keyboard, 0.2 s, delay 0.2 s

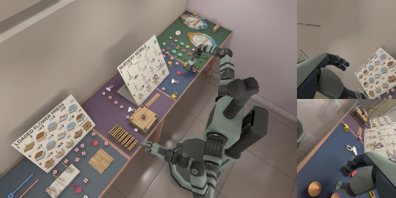R 433 1355 1190, -1 100 -5, -76 -4 -65, 20, tips 12 23 105, 20 56 105, 5 56 105, -8 34 55. L 35 1021 347, -66 71 26, 66 71 -26, 63, tips 12 -1 105, 20 -77 105, 5 -77 106, -8 -34 55. Base. Camera 1407, 4 84 54, 100 -4 0

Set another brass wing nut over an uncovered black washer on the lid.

R> d29 f4 w22 i1
